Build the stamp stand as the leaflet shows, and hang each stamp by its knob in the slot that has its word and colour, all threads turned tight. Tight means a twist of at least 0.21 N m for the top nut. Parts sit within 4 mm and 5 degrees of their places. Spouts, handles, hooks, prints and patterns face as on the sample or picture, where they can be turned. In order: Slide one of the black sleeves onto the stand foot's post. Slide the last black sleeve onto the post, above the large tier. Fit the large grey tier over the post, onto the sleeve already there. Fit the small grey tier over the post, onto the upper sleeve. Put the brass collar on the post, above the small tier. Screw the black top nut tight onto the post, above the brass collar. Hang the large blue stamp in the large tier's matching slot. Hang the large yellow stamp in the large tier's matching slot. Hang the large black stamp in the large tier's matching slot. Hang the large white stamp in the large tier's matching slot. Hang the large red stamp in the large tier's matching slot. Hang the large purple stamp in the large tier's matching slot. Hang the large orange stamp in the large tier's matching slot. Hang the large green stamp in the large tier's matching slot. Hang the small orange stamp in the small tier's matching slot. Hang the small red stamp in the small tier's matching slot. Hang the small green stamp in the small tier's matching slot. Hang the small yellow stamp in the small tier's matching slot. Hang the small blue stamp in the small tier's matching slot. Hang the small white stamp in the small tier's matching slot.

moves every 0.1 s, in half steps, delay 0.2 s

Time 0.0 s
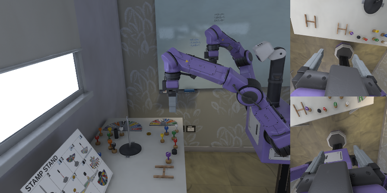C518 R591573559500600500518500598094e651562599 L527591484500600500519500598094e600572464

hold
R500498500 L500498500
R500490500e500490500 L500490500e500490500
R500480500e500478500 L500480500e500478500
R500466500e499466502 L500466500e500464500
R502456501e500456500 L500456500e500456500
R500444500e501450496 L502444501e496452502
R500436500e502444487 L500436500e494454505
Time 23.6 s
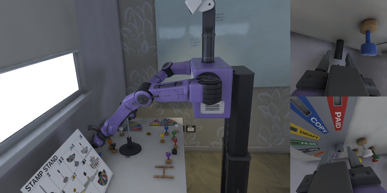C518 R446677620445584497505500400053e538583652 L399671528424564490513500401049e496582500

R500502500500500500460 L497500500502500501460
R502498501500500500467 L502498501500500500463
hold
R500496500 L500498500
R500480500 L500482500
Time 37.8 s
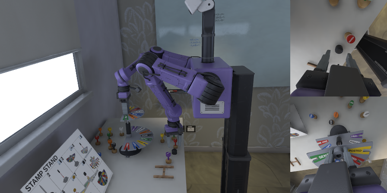C518 R465621550499600500514500599032e516548615 L531671533499600500599501513053e501544501

hold
hold
hold
hold
R502512501500500497500
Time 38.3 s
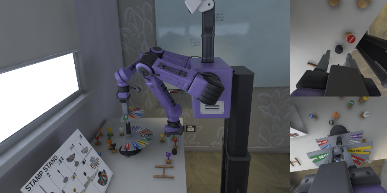C518 R465621550499600500514500599032e516548615 L531671533499600500599501512053e501544501

R503526502501500496500
R504540505
R502546504e493526500
R503550502e492530501
R503552500
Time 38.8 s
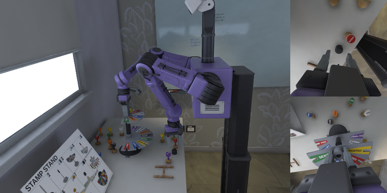C518 R465626551501600500514500599032e515550615 L531671533499600500599501512053e501544501

R503544500
R500536500
R502522501
R500514500500500500521
R502506501
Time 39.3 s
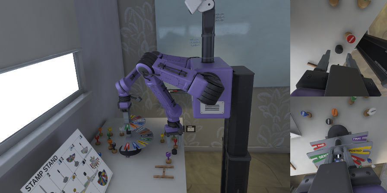C518 R465636551501600500514500599032e513556615 L531671533499600500599501512053e501544501

hold
hold
R500502500
R500486500
R502466501e505488506
R507436508
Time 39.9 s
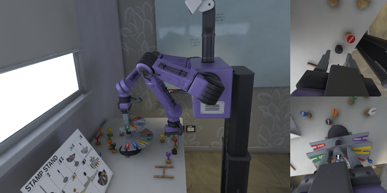C518 R466637551501600500514500599053e513556615 L531671533499600500599501512053e501544501

R520418517
R540428540500498500500
R560456563e542466577
R575496592500498500500e554486604
R580522613500500503500e566500615
